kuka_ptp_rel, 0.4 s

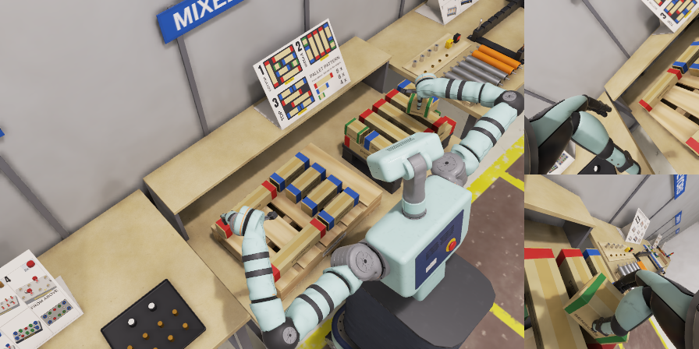R joints 89 117 -88 113 92 -87 117, 420 -569 317, 1 1 -100, 38 -93 -1, 50, tips 12 10 105, 16 73 105, 3 73 105. L joints 136 122 -90 122 130 -100 60, 396 398 495, 0 0 -100, -100 0 0, 81, tips 13 10 103, 18 -89 104, 3 -90 105. Torso joints 181. Base. Camera -234 722 1674, 50 -35 -80, -67 -74 -9

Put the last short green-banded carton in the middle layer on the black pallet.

R: PTP_REL {A1 -3.82, A2 2.62, A3 -0.91, A4 -11.39, A5 2.78, A6 0.41, A7 0.80}
R: GRIP(35.4)
L: PTP_REL {A1 -0.01, A2 0.02, A3 -0.04, A4 0.03, A5 -0.04, A6 0.05, A7 -0.02}
